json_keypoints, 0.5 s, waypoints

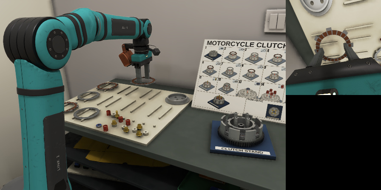R 713 -48 963, 1 0 -100, -99 14 -1, 65. Camera -292 -443 1312, 86 35 -37, 35 -94 -6
{"arm": {"points": [712.7, -48.9, 1083.4, 755.3, -54.5, 963.6, 671.7, -42.4, 963.1]}}

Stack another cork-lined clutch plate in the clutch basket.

{"arm": {"points": [634.6, -180.1, 1089.7, 677.8, -183.8, 969.6, 590.6, -177.9, 969.8]}}
